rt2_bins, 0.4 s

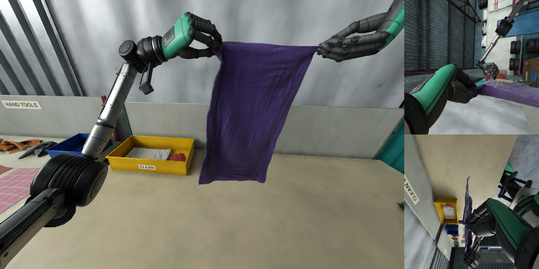R 539 -253 1429, 50 83 -26, -30 -11 -95, 0, tips 14 41 124, 23 50 126, 3 50 126, -13 47 122, -28 49 110. L 532 10 1432, 44 -88 -17, 65 44 -62, 0, tips 14 -36 125, 19 -53 126, 4 -50 126, -13 -47 122, -28 -49 110. Base. Head 6 24. Camera 120 9 1396, 88 9 -46, 10 -100 -1

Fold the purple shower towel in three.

0 130 129 130 128 126 128 255 128 128 128 128 128 128 128 128 128 128 128 128 128 128 128 131 127 126 144 140 114 255 128 128 128 128 128 128 128 128 128 128 128 128 128 128 128 128 128 128 128 128
